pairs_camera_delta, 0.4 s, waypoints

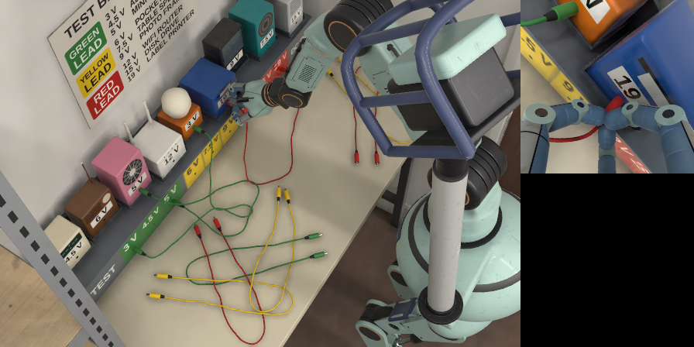R -65 -174 1808, -60 9 80, 23 -93 28, 2, tips 0 -10 133, 5 3 130, -10 5 133. Base. Camera 1541, -7 -53 -84

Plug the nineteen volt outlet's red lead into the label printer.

position x=+3 y=+2 z=-2 rotation rx=+0.1 ry=-0.2 rz=+0.0 grip=-2 thumb thumb_x=+0 thumb_y=+5 thumb_z=-3 index index_x=-3 index_y=-2 index_z=-1 middle middle_x=+7 middle_y=-3 middle_z=-4 | base forward=+0 left=+0 turn_left=+0.0
